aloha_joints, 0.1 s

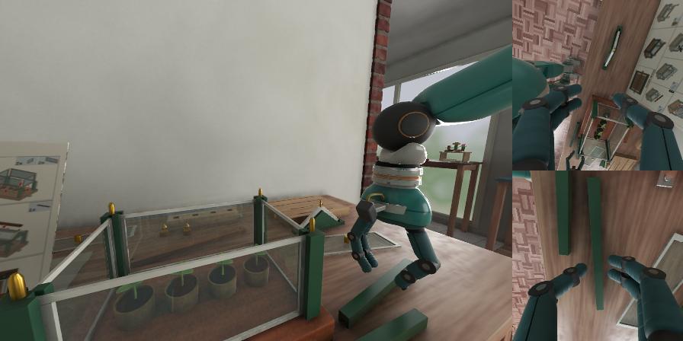R joints 96 89 -107 123 90 -61 42, 357 -335 41, 0 0 -100, 99 16 0, 29, tips 0 -24 146, 12 23 147, -12 23 147. L joints 115 89 -73 123 -57 100 77, 315 255 312, 0 0 -100, 97 26 0, 45, tips 0 32 146, 12 -31 147, -12 -31 147. Torso joints 482. Base. Head -22 8. Camera 194 -35 247, 92 -37 -14, -37 -93 0
[2.010, 1.556, -1.266, 2.150, -0.988, 1.741, 1.350, 0.36, 0.000, 0.032, 0.146, 0.012, -0.031, 0.147, -0.012, -0.031, 0.147, 1.677, 1.552, -1.859, 2.148, 1.570, -1.073, 0.738, 0.23, 0.000, -0.024, 0.146, 0.012, 0.023, 0.147, -0.012, 0.023, 0.147, 0.482, 0.000, 0.000, 0.000, -0.382, 0.140]

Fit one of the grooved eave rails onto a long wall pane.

[2.006, 1.555, -1.269, 2.151, -0.990, 1.739, 1.349, 0.36, 0.000, 0.032, 0.146, 0.012, -0.031, 0.147, -0.012, -0.031, 0.147, 1.619, 1.524, -1.854, 2.134, 1.529, -1.039, 0.758, 0.19, 0.000, -0.019, 0.144, 0.012, 0.020, 0.146, -0.012, 0.020, 0.146, 0.482, 0.000, 0.000, 0.000, -0.382, 0.140]
